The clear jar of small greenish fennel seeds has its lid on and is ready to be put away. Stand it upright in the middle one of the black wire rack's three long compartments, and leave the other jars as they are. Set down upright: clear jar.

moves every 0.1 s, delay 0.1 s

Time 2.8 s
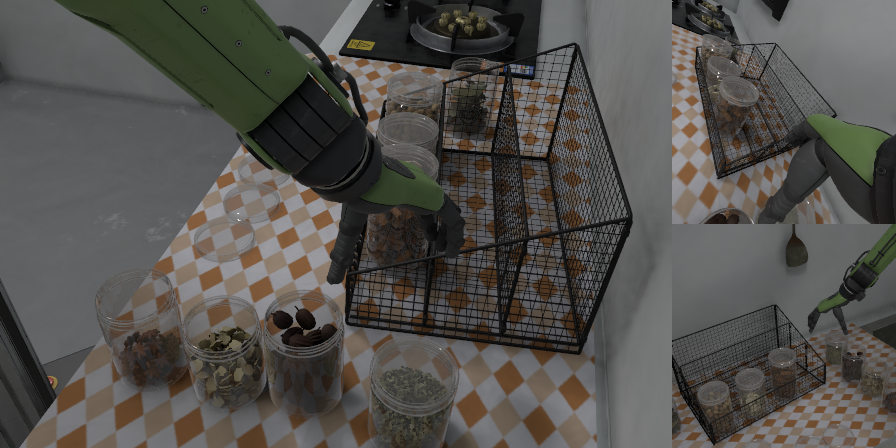C540 R515606366500600500588500548096t515488623i521606624m504606625r487607622e457500328

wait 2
Ri501500500r500492501
Ri502500500m501500500r500462496
Rm502500500r502438471
Rm502500500r503448450
Ri501500500r503475455
Rr501496474
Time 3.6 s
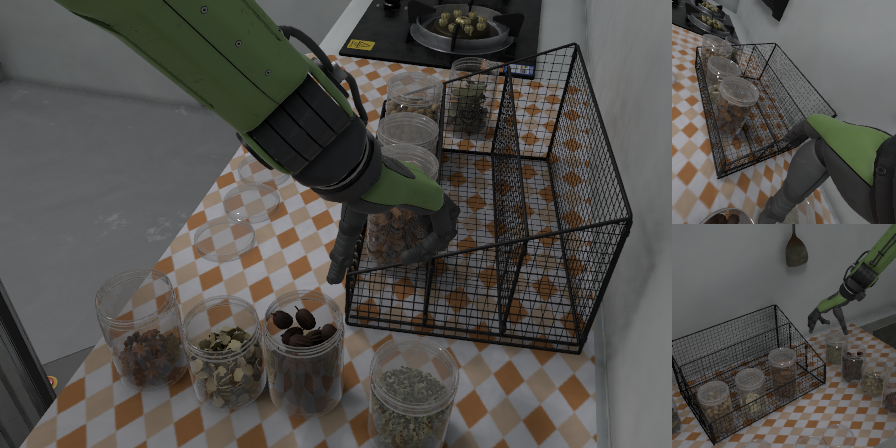C540 R515606366500600500588500548096t515488623i523606624m506606625r489544593e457500328

Rr500500491
Rr500501496
R501499500
R505498498499500498500r500500499
R510497494497500496500
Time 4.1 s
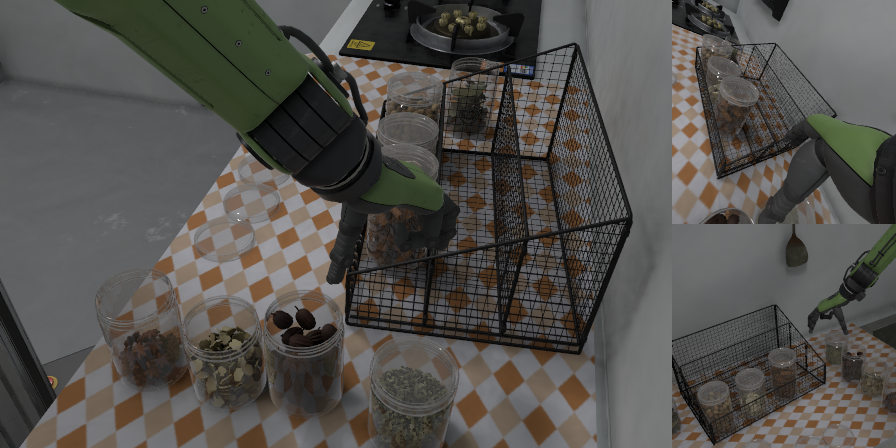C540 R515606366500600500588500548096t515488623i524605624m506606625r490540566e457500328

R515496487493500494500
R515499477490501493500
R511506467489502491500
R504515463489503490500
R497522468491503491500
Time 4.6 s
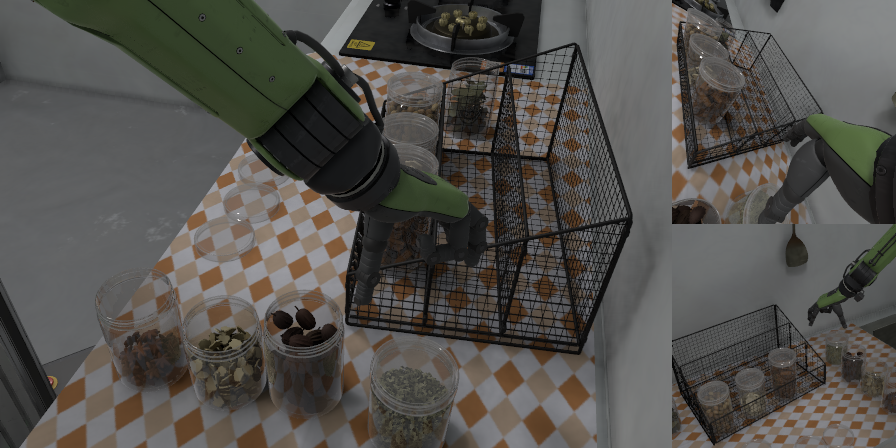C540 R522606356511599488588496548096t515488623i524605624m506606625r490540566e454503326

R494523478493503493500
R496517487495502496500
R499510493496501498500
R501504497
hold
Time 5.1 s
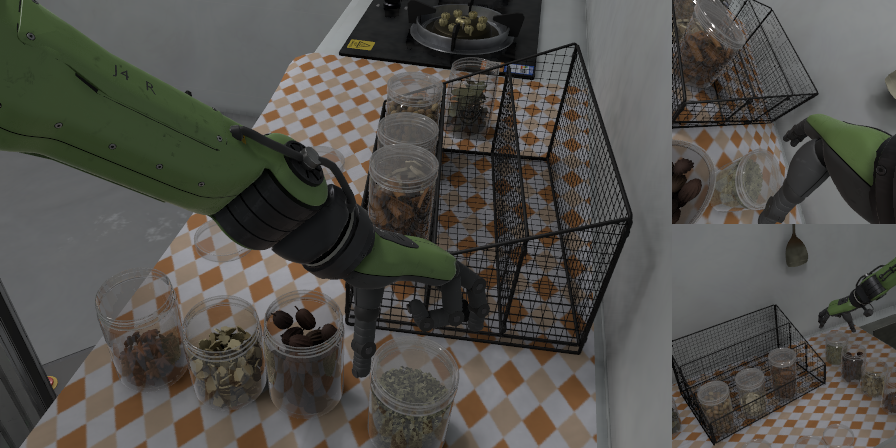C540 R521614345520595476589492545096t515488623i524605624m506606625r490540566e441520325

hold
hold
hold
R500503500501500499500
R499507500502499499500
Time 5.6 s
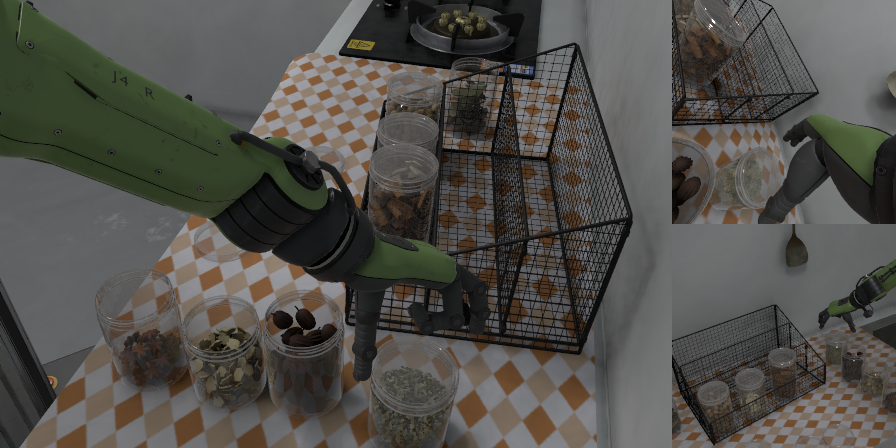C540 R521615344521595475589492545096t515488623i524605624m506606625r490540566e440520325

R499512500503496497500
R499515500504494496500
R499522500503498495500
R500526500501503495500
R500523501500505497500
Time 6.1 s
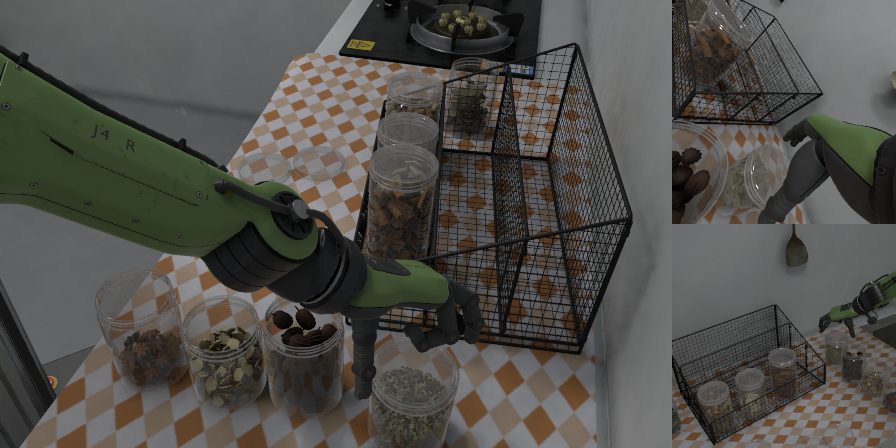C540 R521621344527595481586485548096t515488623i524605624m506606625r490540566e435530328

R501515501
hold
R500502500500501500500
R500500500
R500500500500500500500t500508501i500489501m500492500
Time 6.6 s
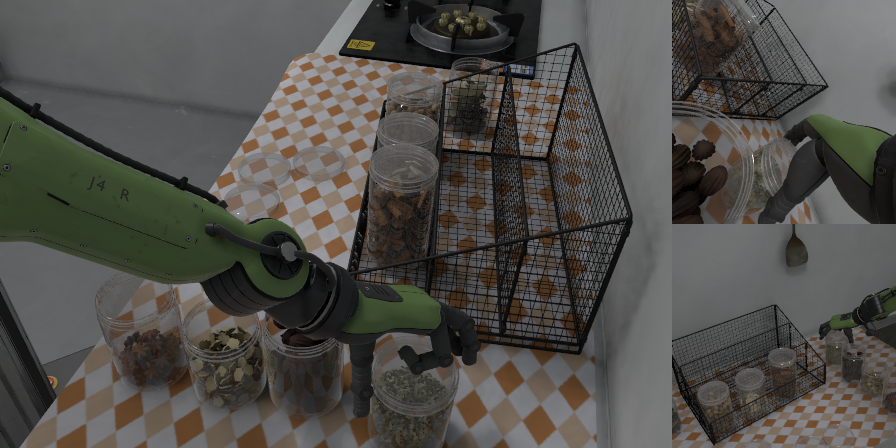C540 R521628344528594480588483544096t515488623i524605624m506606625r490540566e432540333

Rt500512501i500485501m500488500
Rt500513501m500488500
Rt500501500i500503500m500495500
Rt500501500i500501500m501500500
Rt500516502i499490501m500494500r500500499
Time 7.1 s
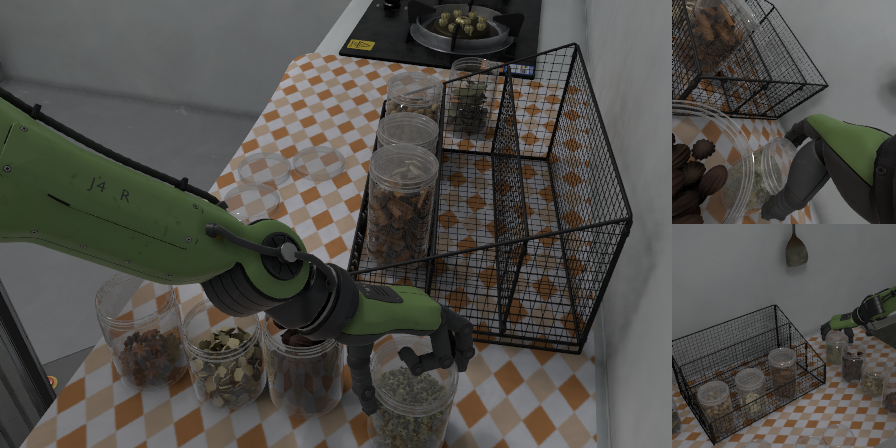C540 R521628344528594480588483544083t515497624i524595625m506595625r490540566e432540333

Rt501532500i499482500m500487499r500500497
Rt502541497i499479500m499481498
Rr500500497
Rt502540496r500500497
Rm500482498r500500497
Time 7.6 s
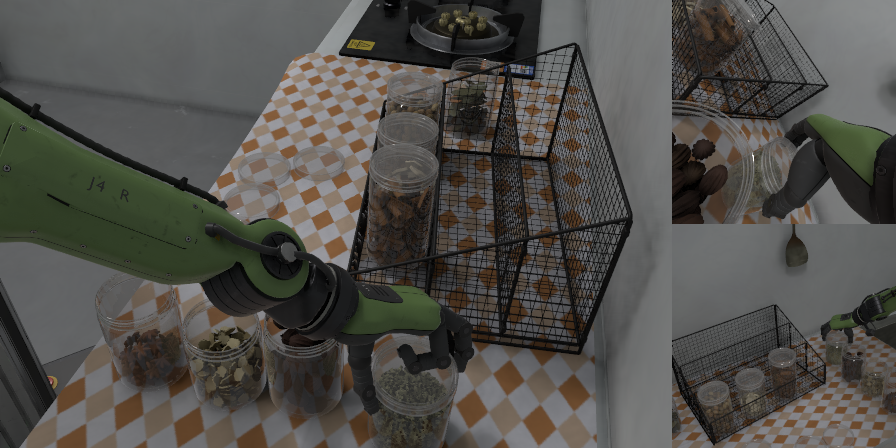C540 R521628344528594480588483544079t515499625i524593625m506594625r490540563e432540333

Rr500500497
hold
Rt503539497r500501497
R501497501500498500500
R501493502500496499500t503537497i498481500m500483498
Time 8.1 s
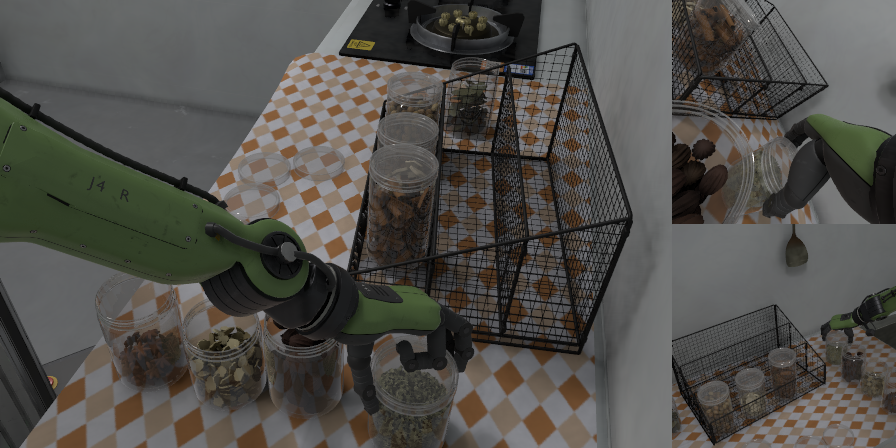C540 R521628344528594480588483544079t515499624i524593625m506594625r490540558e432540333

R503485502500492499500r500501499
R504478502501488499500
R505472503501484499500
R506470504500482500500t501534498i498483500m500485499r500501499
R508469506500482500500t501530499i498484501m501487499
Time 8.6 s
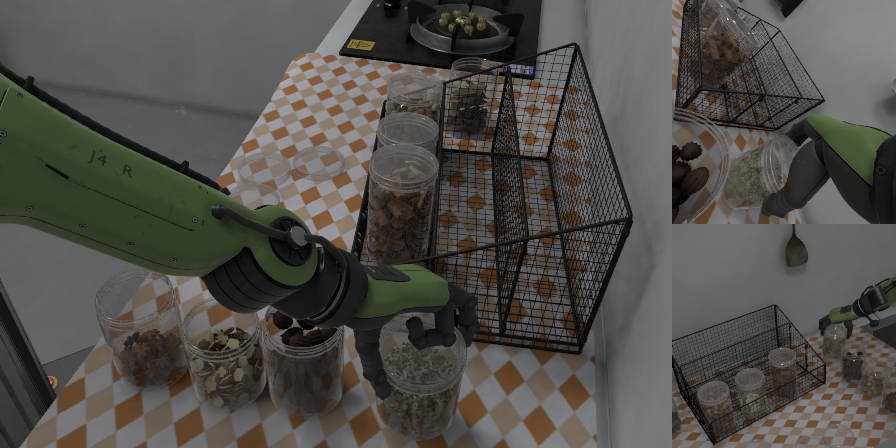C540 R523620346533593486579481558077t516500624i524592625m506593625r490542556e435531329

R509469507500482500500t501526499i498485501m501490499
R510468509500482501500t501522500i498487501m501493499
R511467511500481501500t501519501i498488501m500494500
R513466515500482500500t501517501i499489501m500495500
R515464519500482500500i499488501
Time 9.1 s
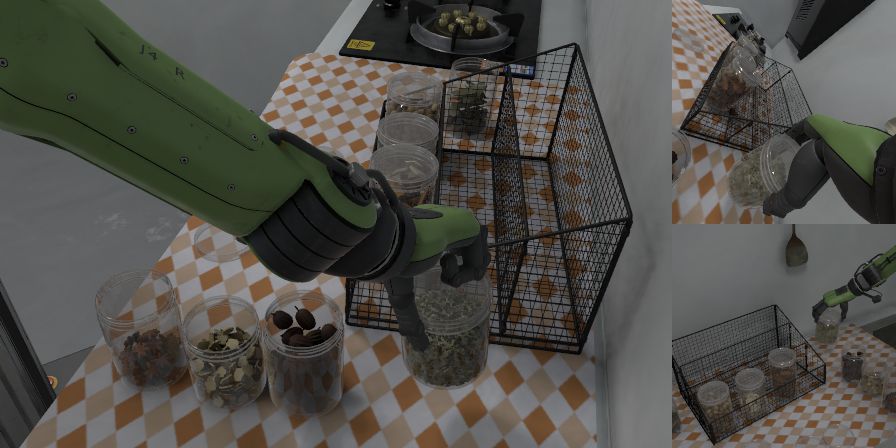C540 R528604350535594497556482581077t515501624i524594625m506591625r490543556e447513325

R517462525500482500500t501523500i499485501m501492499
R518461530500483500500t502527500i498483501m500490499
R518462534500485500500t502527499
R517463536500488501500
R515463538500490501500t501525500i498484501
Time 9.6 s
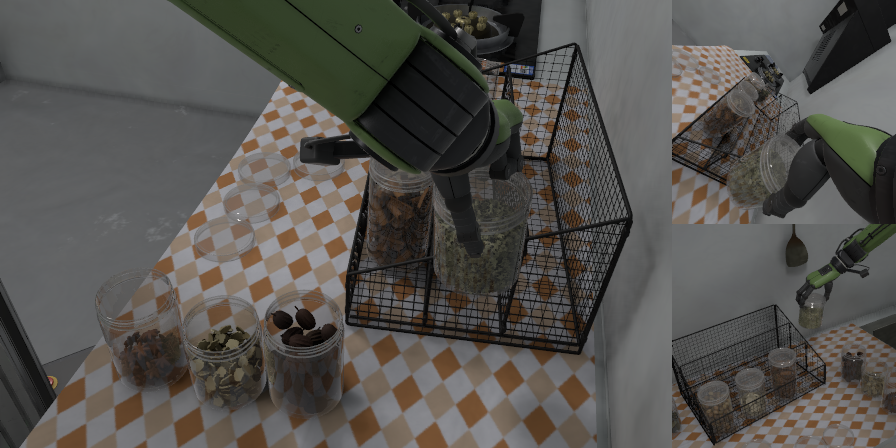C540 R536585363535594507530482594077t515501624i524594625m506591626r490543556e461497329

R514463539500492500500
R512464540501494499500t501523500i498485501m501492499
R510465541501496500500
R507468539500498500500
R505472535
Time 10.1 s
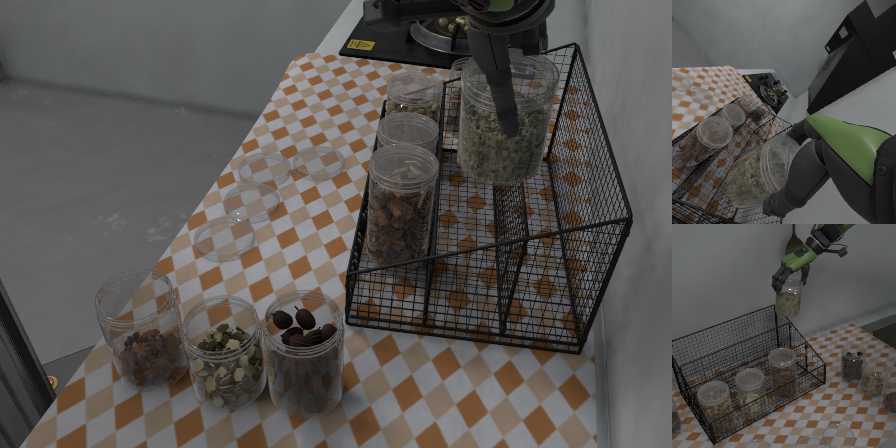C540 R543567384533594511517482597077t515501624i524594625m506591626r490543556e470483337

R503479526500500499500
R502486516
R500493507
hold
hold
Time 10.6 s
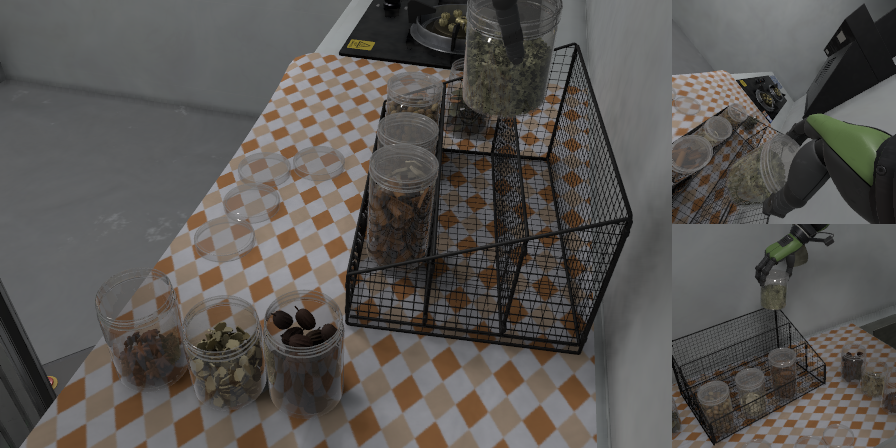C540 R544558396533594511517483597077t515501624i524594625m506591626r490543556e474475341

hold
R500499500
hold
hold
hold
